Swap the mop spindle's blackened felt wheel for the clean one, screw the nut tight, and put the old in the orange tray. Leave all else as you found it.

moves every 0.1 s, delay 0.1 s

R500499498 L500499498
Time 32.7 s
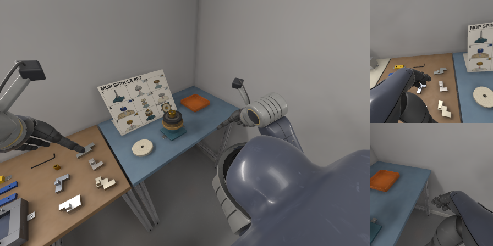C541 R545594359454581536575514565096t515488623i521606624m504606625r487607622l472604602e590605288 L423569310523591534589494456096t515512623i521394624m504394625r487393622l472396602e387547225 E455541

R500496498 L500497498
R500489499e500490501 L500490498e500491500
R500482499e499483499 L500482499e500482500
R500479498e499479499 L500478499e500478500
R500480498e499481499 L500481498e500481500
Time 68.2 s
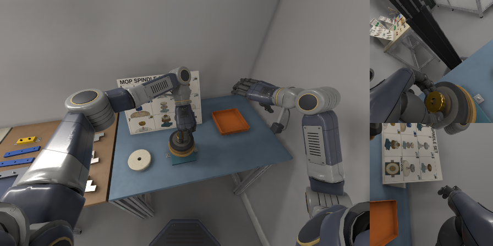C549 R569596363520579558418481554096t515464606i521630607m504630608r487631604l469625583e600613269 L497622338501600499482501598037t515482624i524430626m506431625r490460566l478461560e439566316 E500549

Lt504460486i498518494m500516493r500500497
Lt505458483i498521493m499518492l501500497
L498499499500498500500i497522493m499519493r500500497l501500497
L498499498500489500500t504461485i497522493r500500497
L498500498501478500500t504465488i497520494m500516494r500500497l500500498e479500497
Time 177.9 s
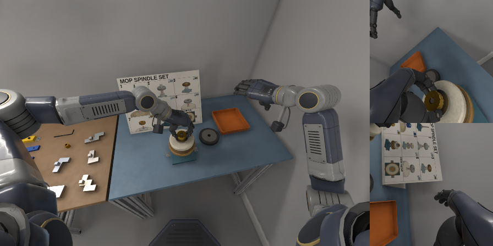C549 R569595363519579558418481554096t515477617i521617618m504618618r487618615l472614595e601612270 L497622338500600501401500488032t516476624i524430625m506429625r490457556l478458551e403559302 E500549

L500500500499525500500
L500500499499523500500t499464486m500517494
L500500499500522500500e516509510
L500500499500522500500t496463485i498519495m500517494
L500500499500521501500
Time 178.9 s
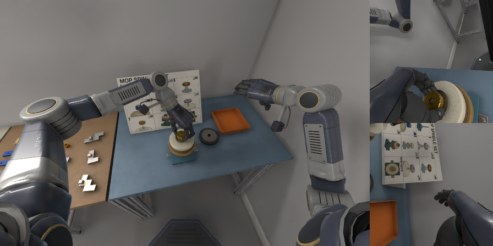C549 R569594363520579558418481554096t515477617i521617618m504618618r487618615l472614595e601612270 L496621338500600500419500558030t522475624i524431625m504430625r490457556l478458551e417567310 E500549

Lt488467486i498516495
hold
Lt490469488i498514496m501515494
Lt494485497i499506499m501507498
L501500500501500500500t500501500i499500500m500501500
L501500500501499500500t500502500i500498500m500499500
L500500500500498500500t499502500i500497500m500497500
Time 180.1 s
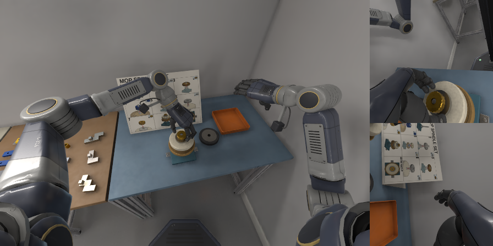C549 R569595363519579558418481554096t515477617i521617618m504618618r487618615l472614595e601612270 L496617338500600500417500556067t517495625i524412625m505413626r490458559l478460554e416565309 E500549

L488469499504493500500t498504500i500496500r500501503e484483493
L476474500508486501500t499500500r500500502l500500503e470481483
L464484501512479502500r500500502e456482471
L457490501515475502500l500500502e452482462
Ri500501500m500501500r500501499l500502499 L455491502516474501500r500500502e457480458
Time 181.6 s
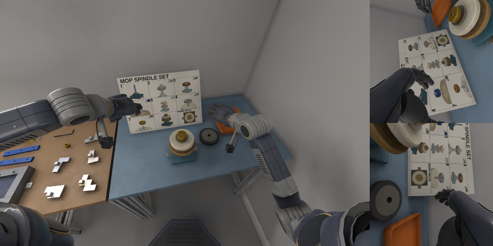C549 R542629361534577553419495559096t515475615i521619616m504620617r487620614l471616593e582628263 L440599345458579545422493438075t515499624i524408625m506408626r490459566l478461559e377550262 E500549

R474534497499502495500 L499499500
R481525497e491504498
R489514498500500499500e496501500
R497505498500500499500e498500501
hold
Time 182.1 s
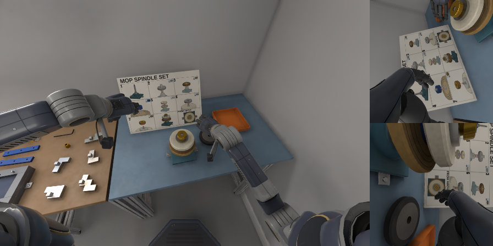C549 R533641360540576552421500561096t515475615i521619616m504620617r487620614l471616593e576630261 L439599345457578545422493438075t515499624i524408625m506408626r490459566l478461559e377550262 E500549

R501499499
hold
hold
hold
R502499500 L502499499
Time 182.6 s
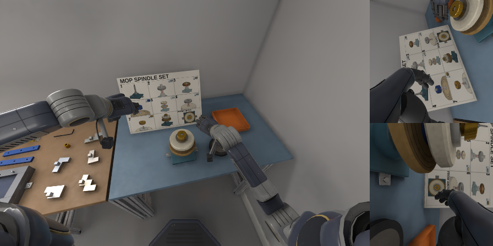C549 R533641360540576552421500561096t515475615i521619616m504620617r487620614l471616593e576630261 L439599345457579545422493438075t515499624i524408625m506408626r490459566l478461559e377550262 E500549

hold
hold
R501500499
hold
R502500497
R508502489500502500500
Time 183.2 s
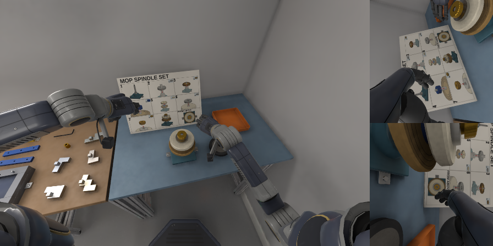C549 R534641359540576552421500561096t515475615i521619616m504620617r487620614l471616593e576630261 L440599345457579545422493438075t515499624i524408625m506408626r490459566l478461559e377550262 E500549

R514505481500503501500
R519507474499504501500
R521509471499505500500
R519512474500505500500
R514516480500504500500t500502502i500497502m500497502r500497502l501498502e427499462 L500500499
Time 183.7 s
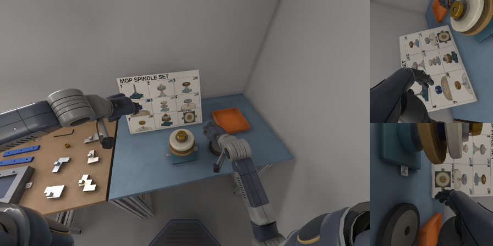C549 R543646347542577548425499566096t515475615i521619616m504620617r487620614l471616593e554636238 L440599345457578545422493438075t515499624i524408625m506408626r490459566l478461559e377550263 E500549

R508521489t500503502m500498501e453494478
R503524496t500510504i500493503m500496501e476495488
R502520499t500502501i500498501m500499500l500499501
R502514499t500505502i500496502m500498501
R501507498t500495499i500503499m500500501
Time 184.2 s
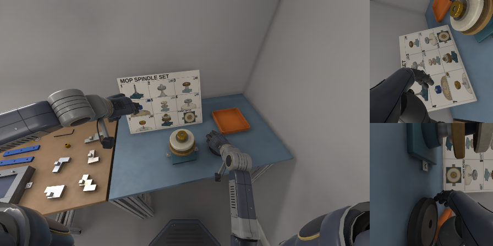C549 R545656344543577547426500568096t515481619i521614619m504616619r487617616l472614595e539634230 L440599345457579545422493438075t515499624i524408625m506408626r490459566l478461559e377550263 E500549

Rt500496499i500502499
hold
Rt500499499
Rt500507503i500495503m500495503r500494503l500495504
Rt500512506i500489507m500488506r500487506l500489508
Ri500488506m500488505r500488505
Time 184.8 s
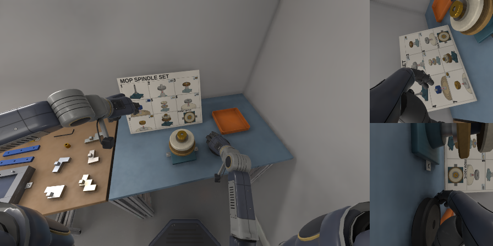C549 R545657344543577547426500568096t515481619i521613620m504613621r487614618l472611598e538634230 L440599345457579545422493438075t515499624i524408625m506408626r490459566l478461559e377550263 E500549

Rt500509504i500499500m500488503r500490503l500493504
Rt501511503i500495502m499500500r500498501l500498501
Rt502529505i500486504m500496501
Rt502544503i499477506m500490501r500501500
Rt502545501i499473505m500486501
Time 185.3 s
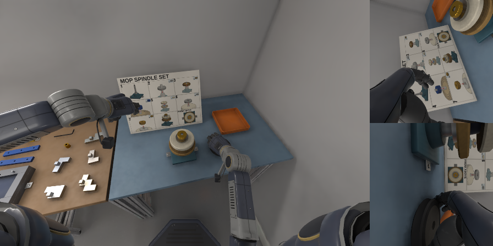C549 R545656344543577547426500568096t515490623i521609622m504608625r487604622l472602603e539634230 L440599345457578545422493438075t515499624i524408625m506408626r490459566l478461559e377550263 E500549

R500498500t502545501i499468506m500480501r500497500l500498501
R500490500t502546501i499467507r500495500l500496502
R501479499m501480501
R501471499i499468506
R502468501t502550502m501483501
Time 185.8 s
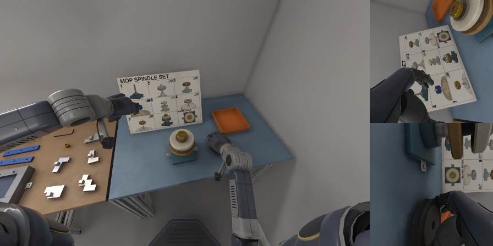C549 R545651344543577547426500568096t515488623i521609623m504606625r487599622l472599605e544635233 L440599345457579545422493438075t515499624i524408625m506408626r490459566l478461559e377550263 E500549

R506472509500499501500
R512480519500497501500
R518491531500496500500e571488543
R521498539500495500500
R523500542500494500500
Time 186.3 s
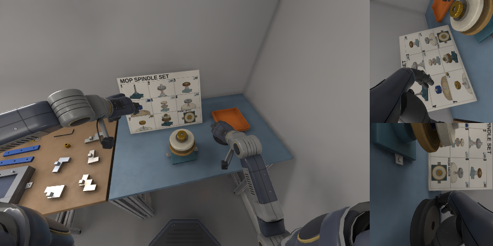C549 R551640355541577549424500564096t515487623i521608623m504606625r487599622l472598605e577632253 L440599345457579545422493438075t515499624i524408625m506408626r490459566l478461559e377550263 E500549

R523500542501494500500
R523500542501494500500t502552502i498470506
R523501541501494501500
R522501540501495501500
R521500537501496500500
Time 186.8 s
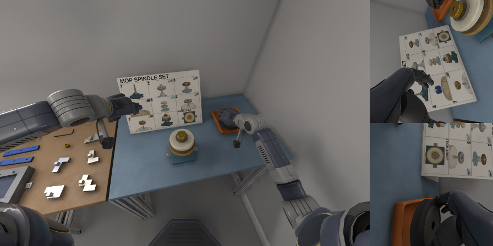C549 R563641379536577552417500556096t515487623i521609623m504606625r487599622l472598605e592619271 L440599345457578545422493438075t515499624i524408625m506408626r490459566l478461559e377550262 E500549

R516500528501496500500
R511500518
R505500508501499500500
hold
hold
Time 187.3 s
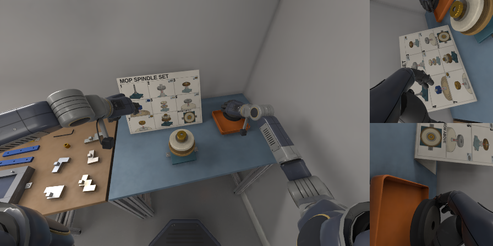C549 R568641390533577554415500552096t515487623i521609623m504606625r487599622l472598605e594614277 L440599344457578545422493438075t515499624i524408625m506408626r490459566l478461559e377550262 E500549

hold
hold
hold
R500500498
hold
hold
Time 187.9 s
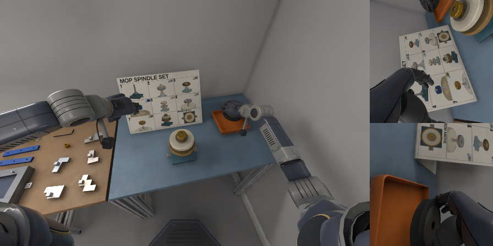C549 R568642390533577554415500552096t515487623i521609623m504606625r487599622l472598605e593614277 L440599345457578545422493438075t515499624i524408625m506408626r490459566l478461559e377550262 E500549

R499501498
R497509497
R496518496
R497522496
R499521498e498503497
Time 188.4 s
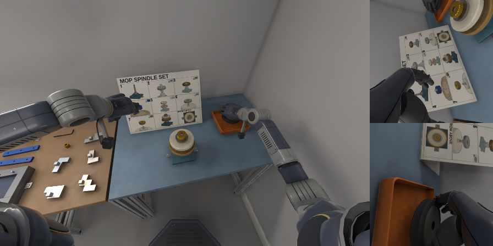C549 R567649389533577554415500552096t515487623i521609623m504606625r487599622l472598605e591617275 L440599345457579545422493438075t515499624i524408625m506408626r490459566l478461559e377550262 E500549

R500517499
R501512499
R500506498
hold
R500499499t502551502i498468506m502483501
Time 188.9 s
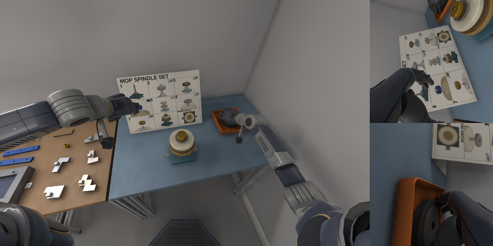C549 R567655389533577555415500552096t515487623i521609623m504606625r487599622l472598605e591618274 L440599345457578545422493438075t515499624i524408625m506408626r490459566l478461559e377550262 E500549

hold
hold
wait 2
R500498499
hold
hold
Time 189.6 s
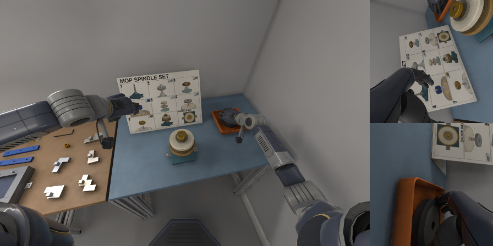C549 R567654389533577555415500552096t515487623i521608623m504606625r487599622l472598605e591618274 L440599345457578545422493438075t515499624i524408625m506408626r490459566l478461559e377550262 E500549

hold
Rt501526505i499485505m501491501
Rt499500500i500499500m500500501
Rt500499499i500500499m500502499r500502500l500502499
Rt500499499i500504498m500504498r500503500l500503498
Rt500500499i500504498m500505497r500505500l500505497
Rt499496497i500505496m500508496r500512497l500509495
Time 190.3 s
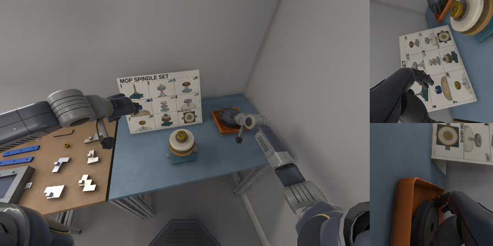C549 R567654389533577555415500552096t515482620i521611622m504609624r487602622l472601603e591618274 L440599345457578545422493438075t515499624i524408625m506408626r490459566l478461559e377550262 E500549

Ri500506495r500513495l500509495
Rt500497498i500503497r500510495l500507495
Rm500501499r500505497l500504497
Rt502500500
Rt501500500
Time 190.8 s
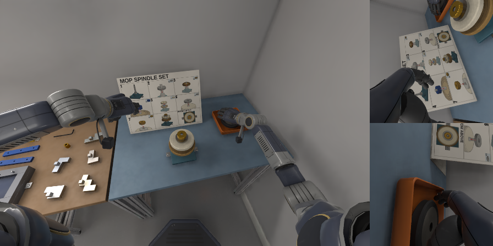C549 R567654389533577555415500552096t515478618i521615618m504615620r487615617l472611598e591618274 L440599345457578545422493438075t515499624i524408625m506408626r490459566l478461559e377550262 E500549

Rt500501500
Rl500501499
hold
Rt500499500
hold
R500493499
R500483499
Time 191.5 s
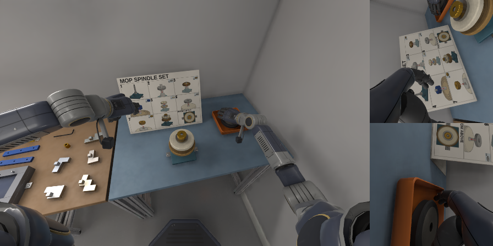C549 R567654389533577554415500552096t515479618i521615619m504615620r487616616l472611598e591617275 L440599345457578545422493438075t515499624i524408625m506408626r490459566l478461559e377550262 E500549

R500472498
R499463497
R497458493
R493456486
R490456482
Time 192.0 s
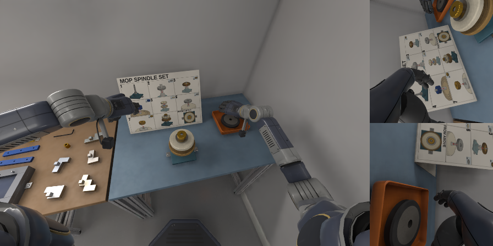C549 R566636387533577555415500552096t515478618i521615619m504615620r487616616l472611598e595614276 L440599345457578545422493438075t515499624i524408625m506408626r490459566l478461559e377550262 E500549

R489458481e509490503
R490465483
R492474487
R496484492
R498493496
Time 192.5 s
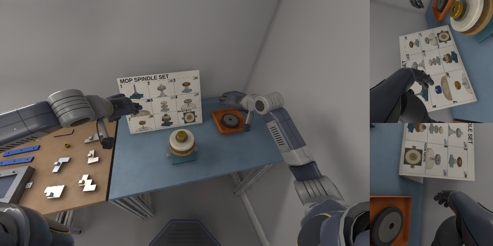C549 R561618379533577555415500552096t515478618i521615619m504615620r487616616l472611598e598611277 L440599345457578545422493438075t515499624i524408625m506408626r490459566l478461559e377550262 E500549

hold
hold
hold
hold
hold
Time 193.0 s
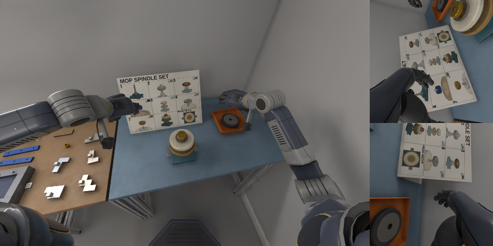C549 R560617378533577554415500552096t515478618i521615619m504615620r487616616l472611598e598611278 L440599345457579545422493438075t515499624i524408625m506408626r490459566l478461559e377550262 E500549

hold
hold
hold
hold
hold
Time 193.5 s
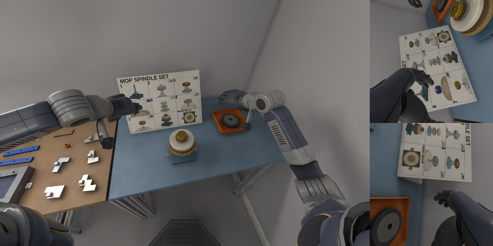C549 R560617378533577554415500552096t515478618i521615619m504615620r487616616l472611598e598611278 L440599345457578545422493438075t515499624i524408625m506408626r490459566l478461559e377550262 E500549

done
